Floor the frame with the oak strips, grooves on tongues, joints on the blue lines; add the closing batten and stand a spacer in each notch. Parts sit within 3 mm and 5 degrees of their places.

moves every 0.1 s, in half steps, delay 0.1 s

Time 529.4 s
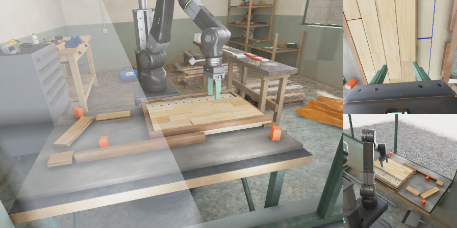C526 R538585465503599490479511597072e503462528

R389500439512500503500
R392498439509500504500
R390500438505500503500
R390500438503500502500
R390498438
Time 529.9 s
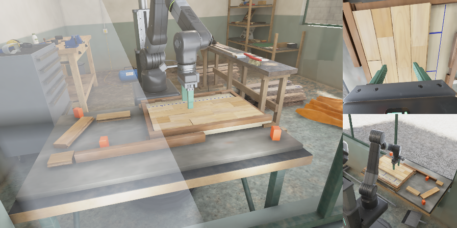C526 R509585448500600500479500598072e493465516

R393498437
R393498437
R392500439
R392500439
R393498437
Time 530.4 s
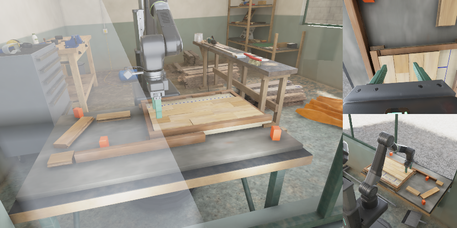C526 R480585431500600501479500598072e482469504

R393498437
R393498437
R393498437499498502500
R393498437
R393500437
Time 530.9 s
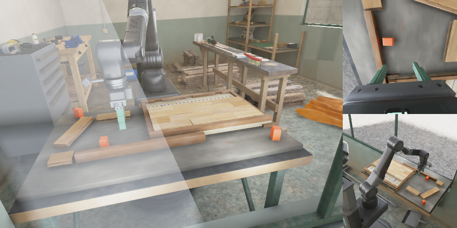C526 R451585414500600501478499598072e469478491

R393500437
R393500437
R394506440
R399514443
R418522453
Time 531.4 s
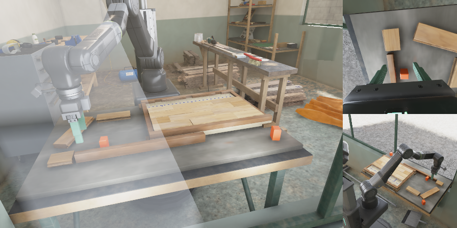C526 R422586397500600501478499598072e455494477

R441526466
R470516483
hold
hold
hold
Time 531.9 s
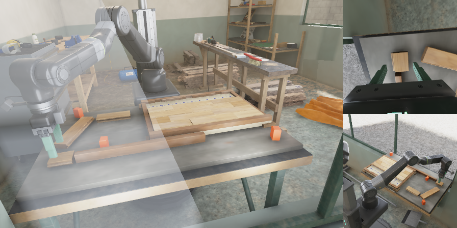C526 R409591389500600500478500598072e447507470

hold
R502498501
R503498502
R506496502
hold
hold
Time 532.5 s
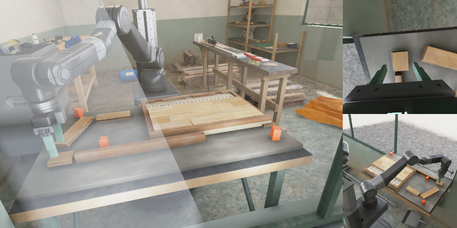C526 R409591389500600500478500598072e447506470

R501498503
hold
R501512503
R501536503498500499500
R499550504
R499548504
